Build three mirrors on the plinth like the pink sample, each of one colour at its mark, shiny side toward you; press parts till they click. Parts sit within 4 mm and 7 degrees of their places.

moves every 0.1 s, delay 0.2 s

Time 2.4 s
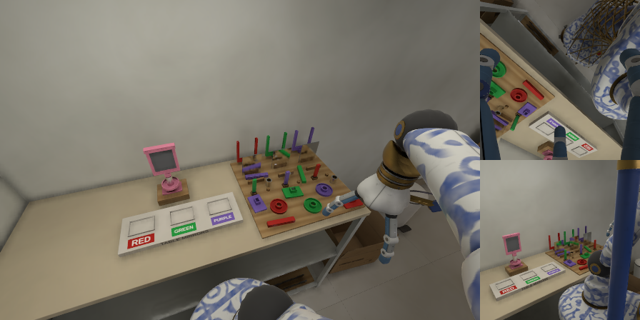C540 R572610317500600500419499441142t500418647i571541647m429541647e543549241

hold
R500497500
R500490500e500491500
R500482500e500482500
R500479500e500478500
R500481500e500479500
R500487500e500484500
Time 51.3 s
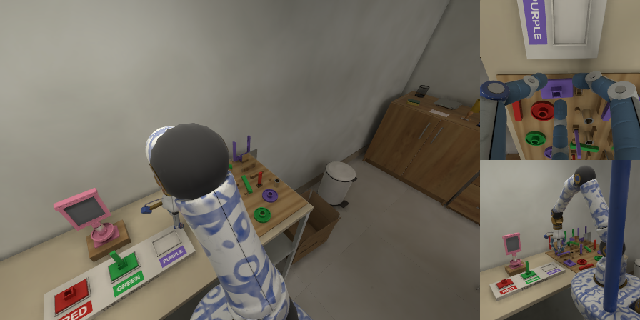C540 R450658353500600499495501600035t500474646i522513646m478513646e484545298

R523515513500518500500
R522516513500517500500
R520517511500515500500
R516518509501512500500
R511517506501508500500
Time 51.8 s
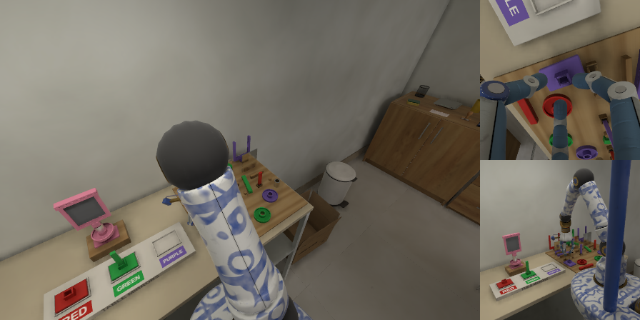C540 R463666360500600499527501596035t500474646i522513646m478513646e484547304

R506514503500504500500
R502507501
R501502500
hold
hold
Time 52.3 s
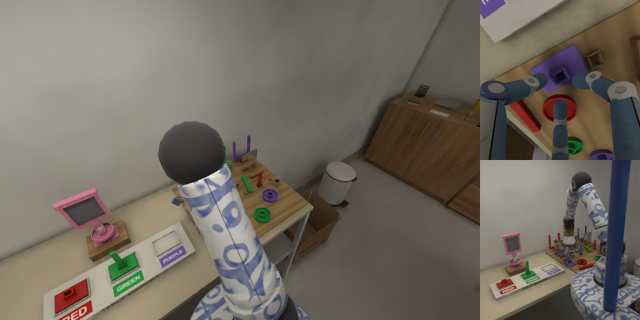C540 R467673362500600499537501593035t500474646i522513646m478513646e482551309

R500506500501500499500
R501512500501499499500
R501516500
R500517500
R500515500
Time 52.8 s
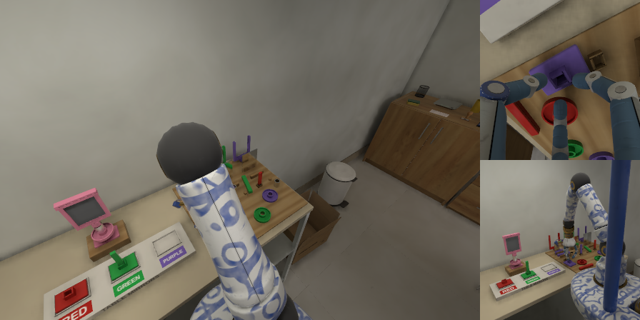C540 R467677362501600500537500593035t500474646i522513646m478513646e481552310

R500511500
R500507500
R500504500
R500502500
hold
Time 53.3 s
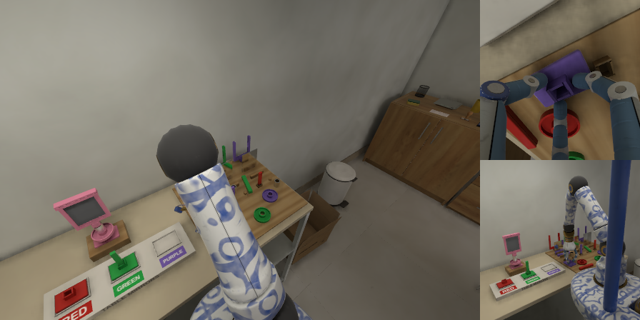C540 R467683362501600500536500593035t500474646i522513646m478513646e479555314

hold
Rt500505500i496497500m504497500
Rt500511500i491494500m509494500
Rt500511500i490494500m509494500
Rt500501499i498499499m502499499
Rt500503498i495497497m504497497
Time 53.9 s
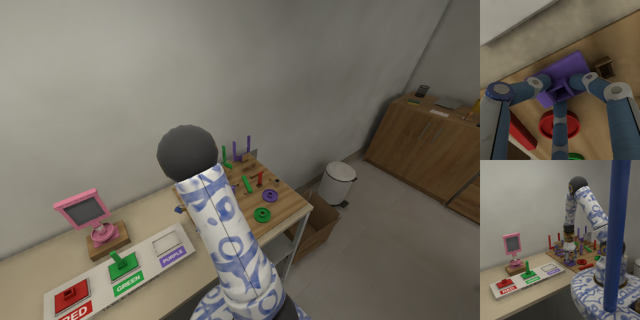C540 R467683362501600500536500593024t500480647i518510647m483510647e478555314

Rt500506496i491495494m508495494
R500495499t500508496i490494494m509494495
R500486499t500509496i490494495m509494495
R498479499500497500500i491495496m509494496
R495477498500494500500t500508497
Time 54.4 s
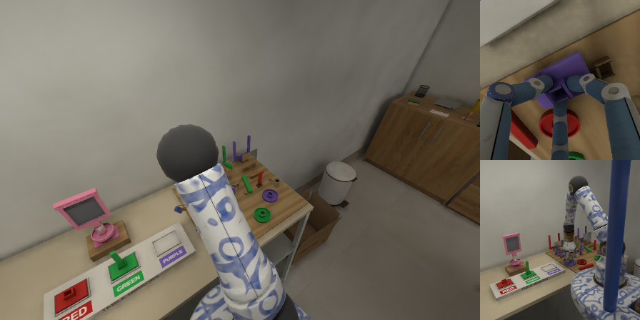C540 R467682362501600500536500593020t500481646i515509645m484509645e479555314

R492480497500490500500i492495496
R489484496500486500500
R486487495500483500500
R484490494500481500500
R484493494500481500500
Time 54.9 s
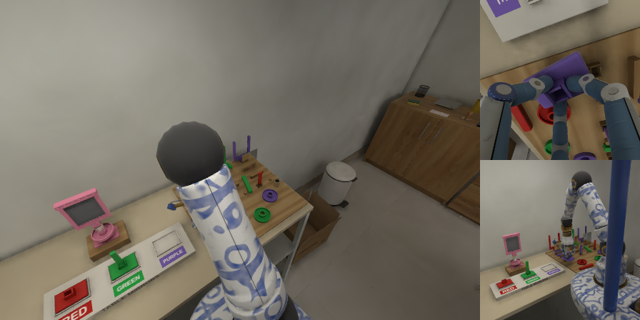C540 R463672360500600501519499598020t500482646i515509645m484509646e482550308

R484495494500481500500
R484496493500481500500
R484497493500481500500
R484498494500481500500m509493496
R484499494500481500500
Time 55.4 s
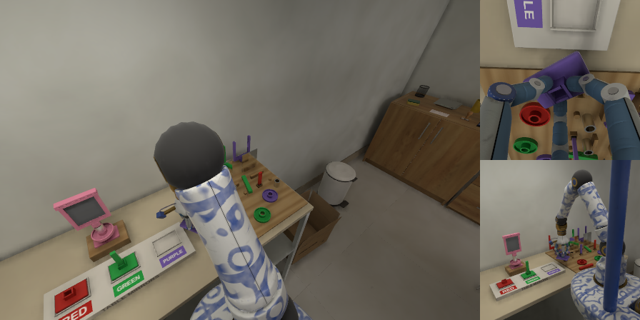C540 R454669357500600501483499599020t500482646i515509645m484509646e482549305

R485500494500481500500
R484500494500481500500
R484501494500481500500
R485501493500481500500i493495497m509492495
R485501493500481500500
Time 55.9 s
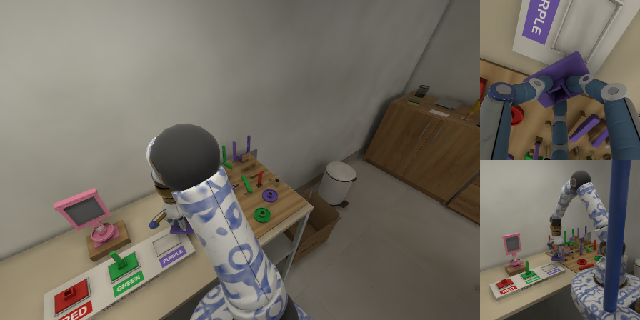C540 R445669353500600501449499586020t500481646i515508645m484509646e480549305

R484502494500481500500
R484503494500481500500
R484504494500482500500
R485504494500483501500
R487505495500485501500
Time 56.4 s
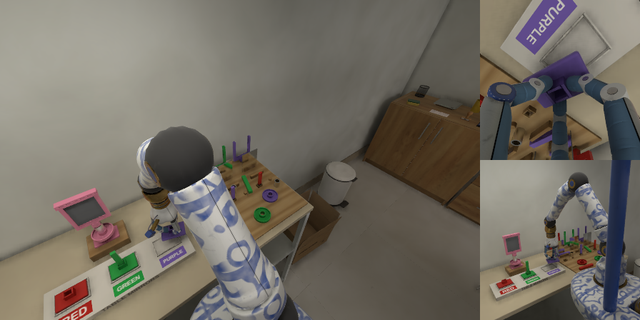C540 R437670350500600501422500562020t500481646i515508646m484509646e478551306

R491506496500488500500
R494507497500491500500
R496505498500495500500
hold
R500500500
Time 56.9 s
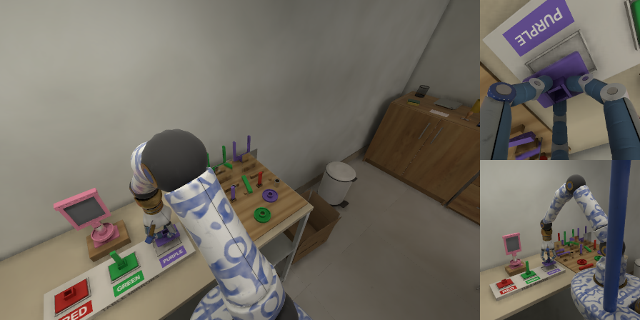C540 R431674348500600501409500542020t500481646i515508646m484509646e475554308

hold
hold
R499503496t500509496m508491495
R498506492501500499500
R499506493
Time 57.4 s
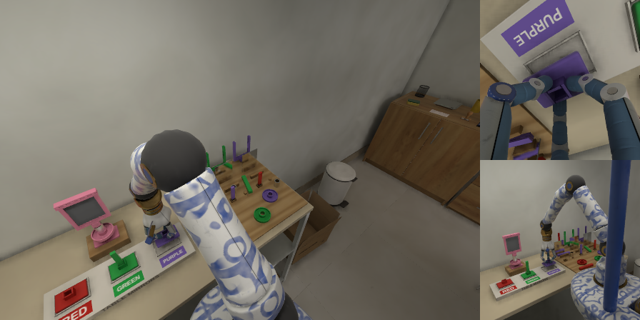C540 R431674347500600501409500542020t500481646i515508646m484509646e475554308

R499506495
R500505498
R500505500
R500505500
R500504500i494496497
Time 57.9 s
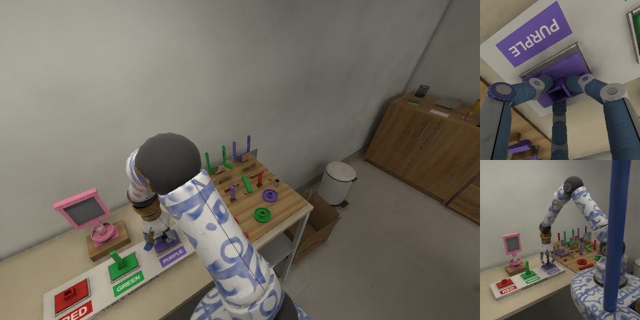C540 R430678345501600502409500542020t500481646i515508646m484508646e472555308

R500503500501500500500
R500502500
R500501500
hold
hold
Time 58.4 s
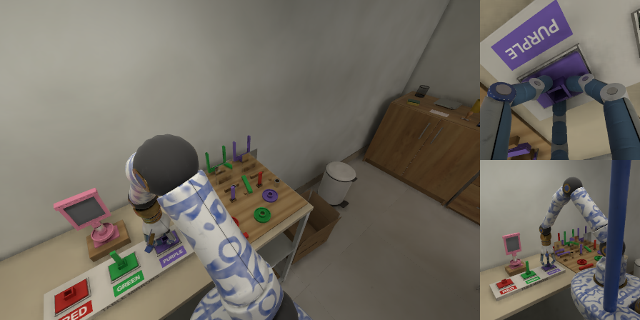C540 R430680345501600502409500542020t500481646i515508646m484508646e471556309

R500501500t500506497i496497498m507494496
Rt500502499i499499499m502498499
Rt500499500i501500500m499500500
Rt500499500i501501500m499501500
Rt500498500i502501500m498501500
Rt500497500i502501500m498501500
Rt500496500i503502500m497501500
Ri503502500
R501499500t500497501i503502501
R501491500i503502501
R502482501t500500501i500500501m502500500
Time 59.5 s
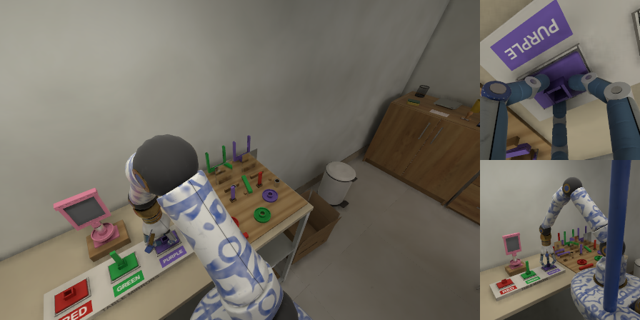C540 R430681345501600502409500542028t500477646i518510645m480511646e471556309

R507476506t500501500i499500500
R515472513t500505499i494497498m506497498
R524472521t500501500i500501500m500501500
R532474527t500503499i496498499m503498499
R536478531t500501500i501501501m499501501
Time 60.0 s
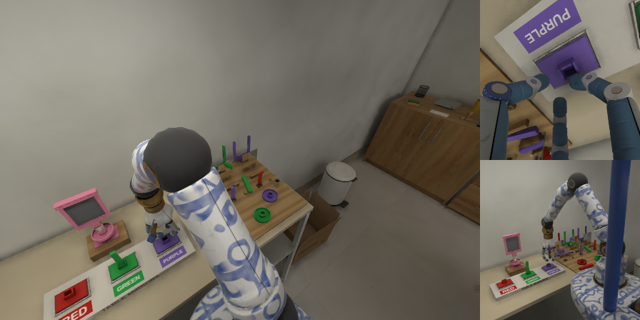C540 R435669349500600502409499542025t500478646i517510646m483510646e477551306

R538482533499500500500t500502499i498499499m502499499
R539484533t500505499i495497498m506497498e514498506
R540486533t500500501i501500501m499500501e512500507
R539488533500500499500t500501500i499499500m501499500
R540490534t500497501i504502502m496502502
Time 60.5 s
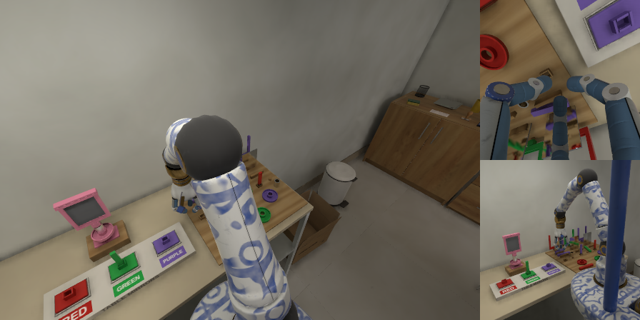C540 R455658366500600501409499542018t500482645i514509645m486508645e488548308

R540492535
R540494534
R540496534500500500500
R539499533
R534504528
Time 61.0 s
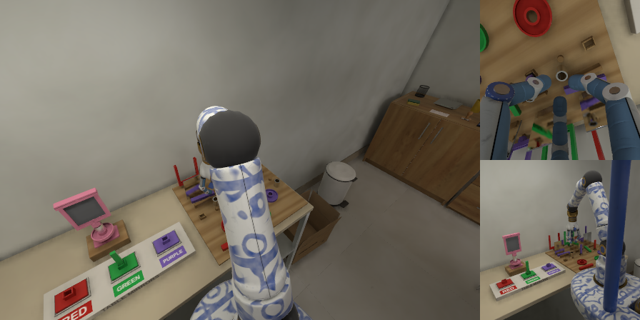C540 R477654385500600501409500542025t500479646i518510647m483510647e496549315

R527508523
R517511514
R509512507500500500500
R503507503
hold
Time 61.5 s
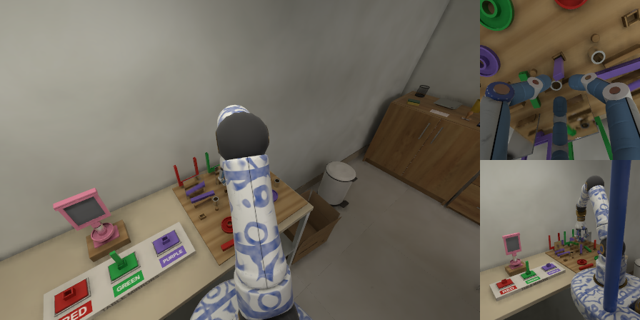C540 R491657397500600500409500542025t500479646i518510647m483510647e501555325

hold
hold
R499506501
R497513501500501499500
R497517501
R499518500
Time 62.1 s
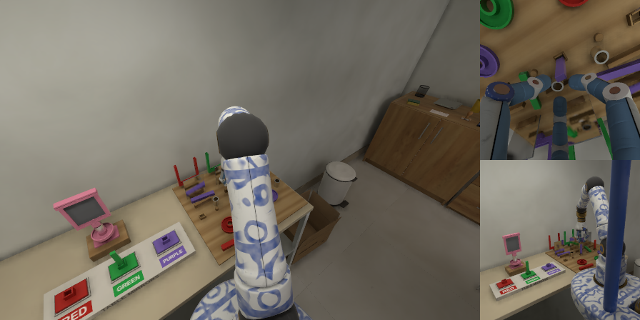C540 R491659397500600500409500542025t500479646i518510647m483510647e501557327

R500515500
R500512499
R500508500
R500504500
hold
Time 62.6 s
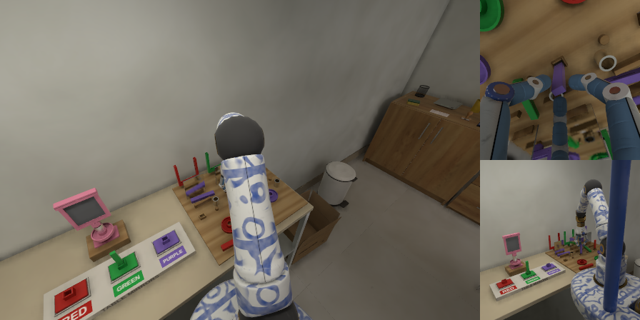C540 R491668398501600500409501542025t500479646i518510647m483510647e499560330

hold
Rt500502500i497499500m503499500
Rt500504500i496497500m504497500
Rt500505500i495497500m505497500
Rt500504500i495497500m505497500
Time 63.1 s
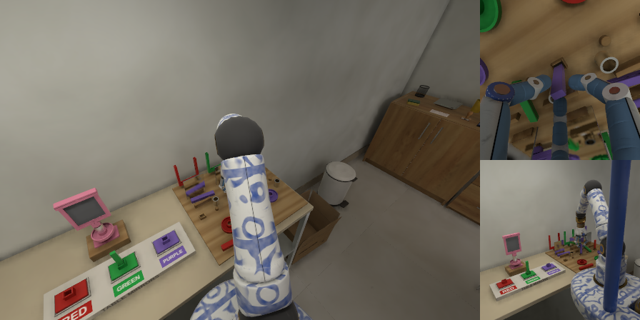C540 R491669398501600500409501542023t500480646i517510647m484510647e499560331

Rt500504500i495497500m505497500
Rt500504500i495497500m505497500
Rt500505500i495497499m505497499
Rt500503498i496498497m505497497
Rt500506496i491495494m509495494
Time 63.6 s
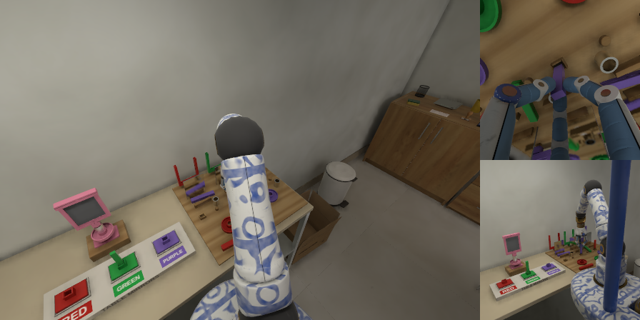C540 R491669398501600500409500542011t500486647i511506648m489506648e499560331

Rt500509494i487493491m513492491
R500499500i488493493m512493492
R500491500
R500482499
R497476496t500509496m512493493
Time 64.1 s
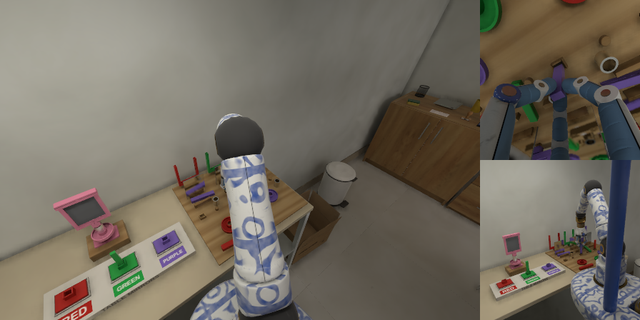C540 R491669398501600500409501542008t500487646i510505646m491506646e499560330

R491473492m512492493
R480473484i488493493
R471475476
R464480471
R460484469
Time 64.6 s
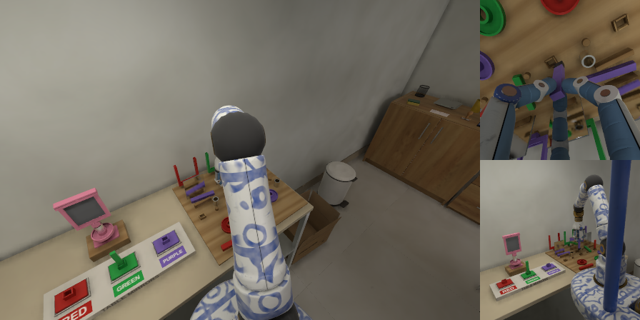C540 R484655392500600501409500542007t500486646i510505646m491505646e499554323

R459488467
R459491467
R458493466
R458494467
R458496466
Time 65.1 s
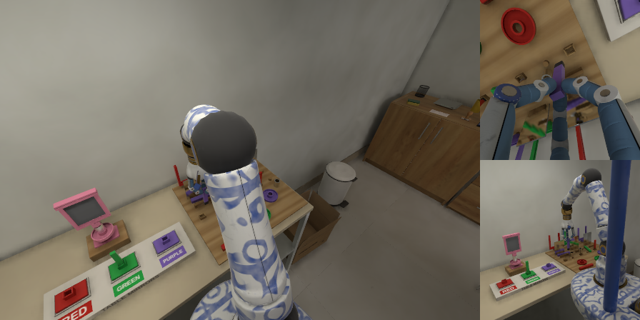C540 R463648375501600501409500542007t500486646i509505646m491505646e494547310

R458499466500500500500
R459502467
R460504468
R465508472
R472512478
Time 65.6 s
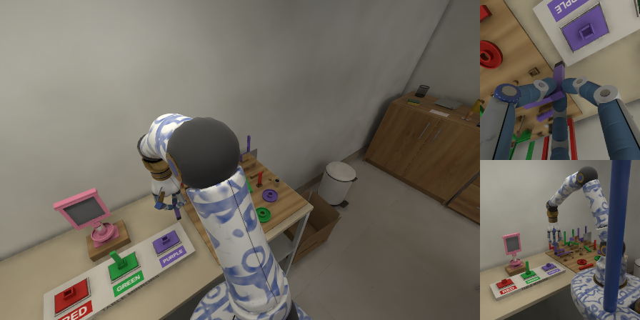C540 R440647357502600501410501543007t500486646i509505646m491505646e488545303

R482513486t500510495i489494494m511491492
R491513493
R497508498
hold
hold
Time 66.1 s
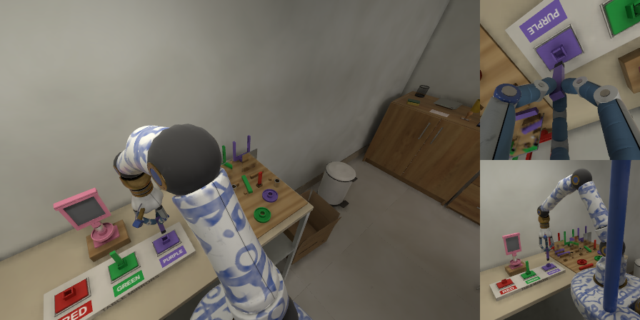C540 R429654348502600501410501543007t500486646i509505646m490505646e481548302

hold
R502503495500499499500
R502506491501499499500
R501507491
R501507495
R501506498500499499500
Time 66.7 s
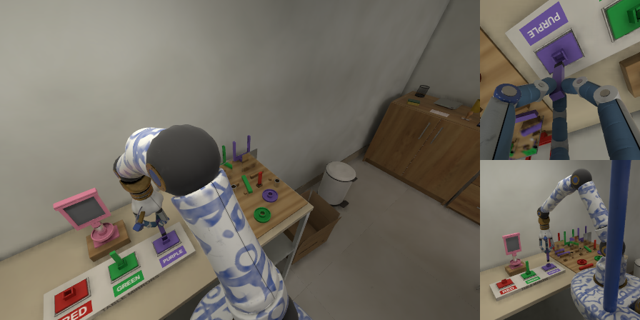C540 R430655346502600501409501542007t500486646i509505646m490505646e481548301

R500505499
R500505500500500500500
R500505500
R500506500
R500507500
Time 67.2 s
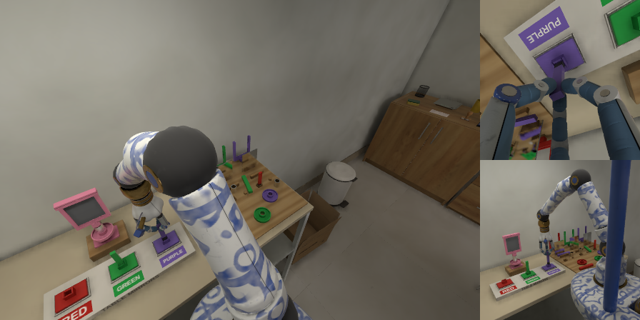C540 R430659345503600502409502541007t500486646i509505646m490505646e480548301

R500508500
R500508500
hold
R501502500
R501501500
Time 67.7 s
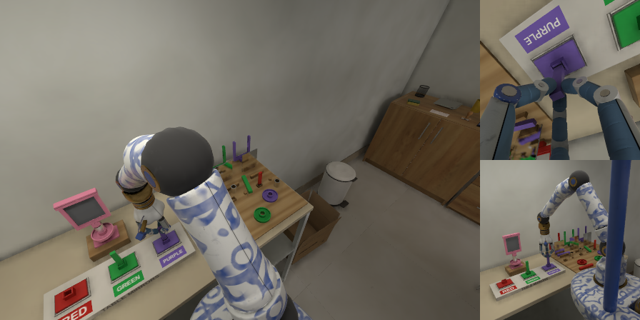C540 R430663345503600502409502541007t500486646i509505646m490505646e478549303

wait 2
R500501500t500505498i495497498m506495497
Rt500500501i499500500m501500500
Rt500499500i501500500m499500500
Rt500498500i501501500m499501500
Rt500498499i502501500m498501499
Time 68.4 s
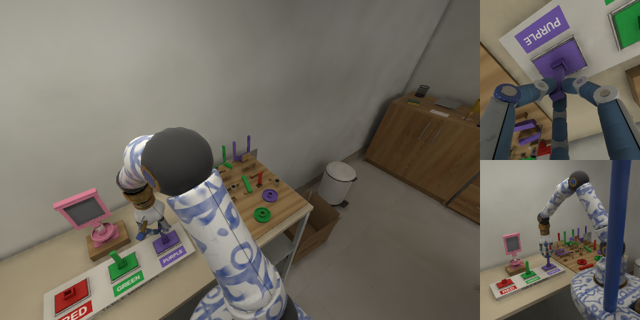C540 R430663345503600502409502541008t500486646i510505646m490505646e478549303

Rt500497500i503502500m497501500
Rt500495500i506504500m494503500
Rt500497500
Rt500499500
hold
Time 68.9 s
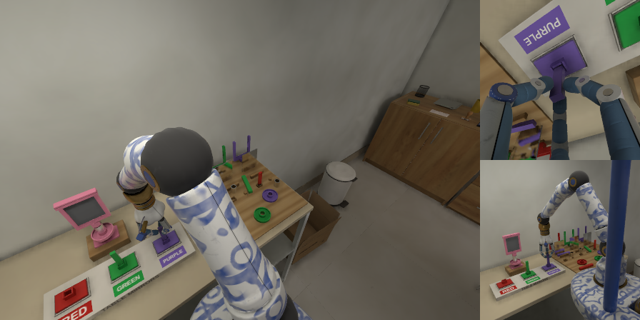C540 R430663345503600502409502541016t500482646i513507646m486507646e478550303

R500496500t500495500i506503500m495504500
R500490500t500489500i511506500m490506500
R501486500t500484500i515508500m486508500
R503485502t500482500i516509500m484509500
R507487505
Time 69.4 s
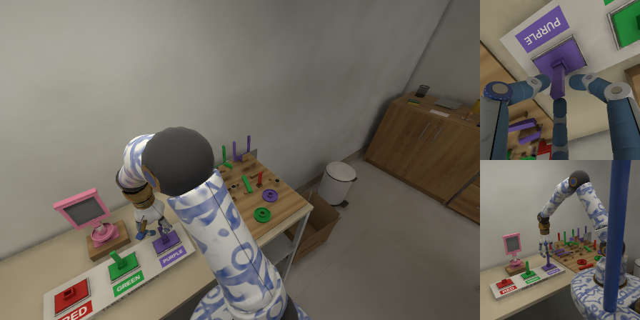C540 R430661345503600502409502541037t500473646i522513646m477513646e480548302

R513492508499500501500i507504500m493504500
R515497510
R514500510499500501500
R512501508499500501500
R510501507
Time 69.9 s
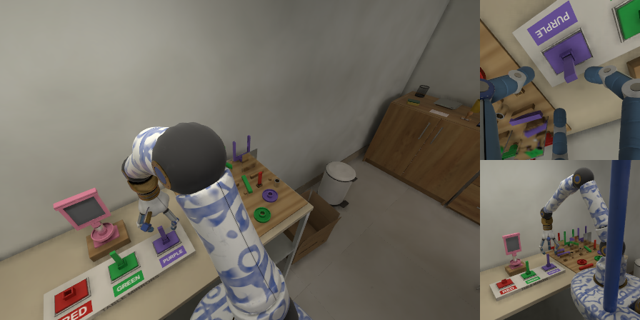C540 R435656348501600501409501541067t500458646i536520646m464521646e483547301

R507501505
R504502503
R502503501
R501503501
R500504500
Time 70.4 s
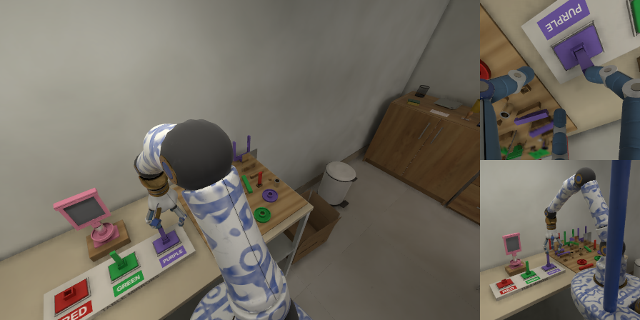C540 R439657351500600500409500541068t500458646i536521646m464521646e485546303

R499506499
R499508499i501501501
R499510499499501500500i502502502
R499512499i504503503
R499513499i505503504
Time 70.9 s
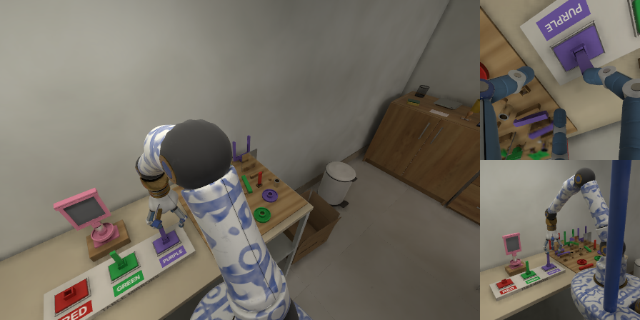C540 R439658351500600500409500541066t500458646i534519644m464521646e485547304

R500513500i506504505
R500513500i507506506
Ri509507506
Ri510508507
R501512500502500496500i511508507
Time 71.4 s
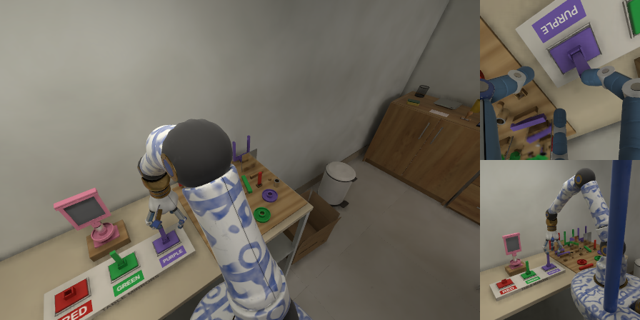C540 R438659351497600498409498542064t500458646i532517643m464521646e484547305

Ri512509508
Ri513510507
R501509501i513510507
R503502502
R503494502t500505500i499500503m505498500
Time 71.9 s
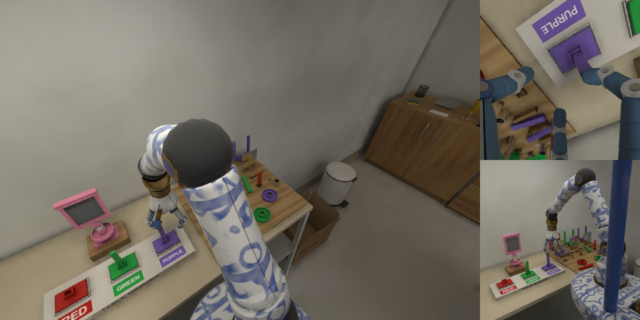C540 R438659351496600498409497542065t500458646i533518644m464521646e485547305

R502488501t500511500i490495499m509495500
R506482505t500511500i483490497m510494500
R515479512t500512500i485491498m510494500
R524481520t500511500i494496499m510494500
R533485527t500510500i495497499m509495500
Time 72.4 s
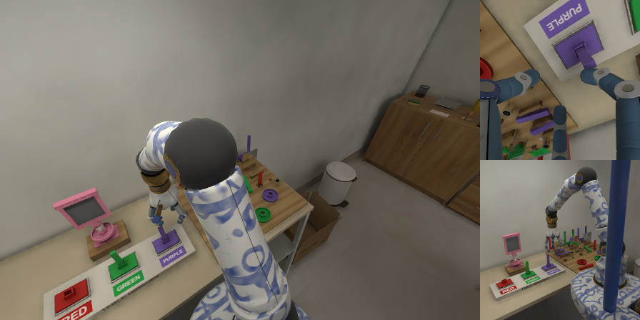C540 R441653352499600499409500542051t500467646i528517648m471517646e487545302

R538489531t500504500i496498499m504498500
R541493534i498499500
R542497535t500504499i494496498m505497498
R542498534t500502500i499499500m502499500
R541499534t500503499i496498499m504498499
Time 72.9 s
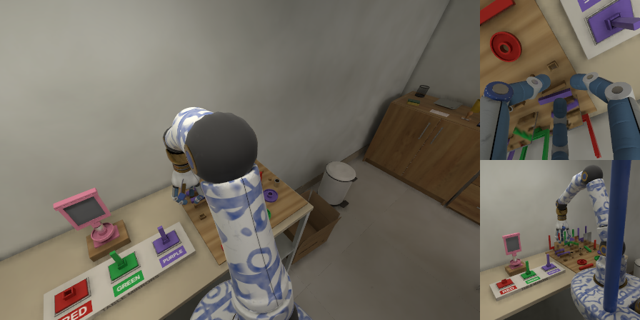C540 R458646367500600499409500542029t500478646i519511646m481511646e494544304

R541501534t500499501i501501501m499500501
R542502534
R542503534
R541504534
R541505534
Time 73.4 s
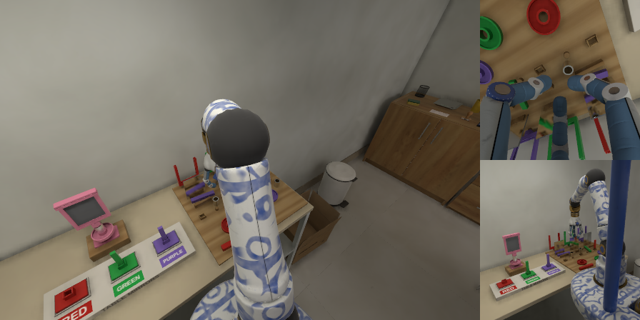C540 R481646385500600499409500542024t500480647i517510646m483510646e499548314

R542506534
R542507534
R540509533
R540511533
R537513530
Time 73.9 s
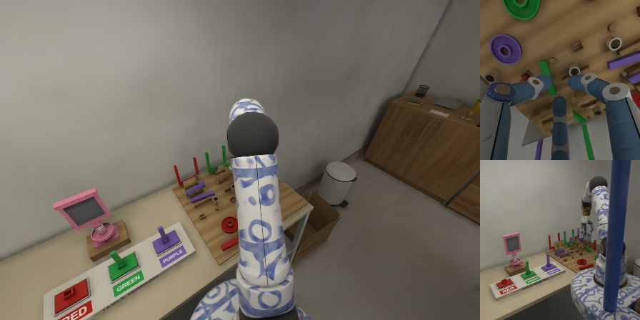C540 R506649406500600499409500542025t500479647i517510646m482510646e508560331

R530514525501500499500
R521515518
R512515511
R505511505
hold
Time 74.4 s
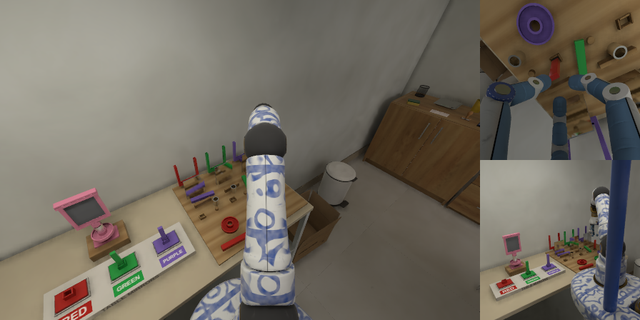C540 R521656419500600499409501542025t500479647i517510647m482510646e514571341

hold
hold
hold
R500506500
R499513500500500501500
